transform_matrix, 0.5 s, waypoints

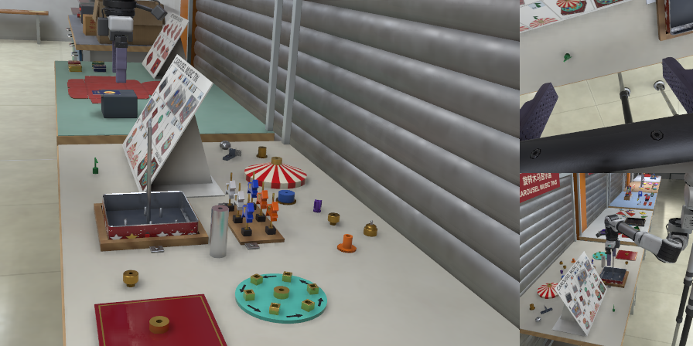R 594 155 272, -1 0 -100, -1 -100 0, 110. Base. Camera 483 -1223 509, 29 90 -31, 96 -29 7
matrix: 1.000 -0.012 -0.012 0.594 -0.012 -1.000 0.003 0.155 -0.012 -0.003 -1.000 0.272; gripper: 0.110
base: 0.000 0.000 0.000

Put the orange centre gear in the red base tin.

matrix: 1.000 0.000 -0.015 0.524 0.000 -1.000 0.007 -0.043 -0.015 -0.007 -1.000 0.279
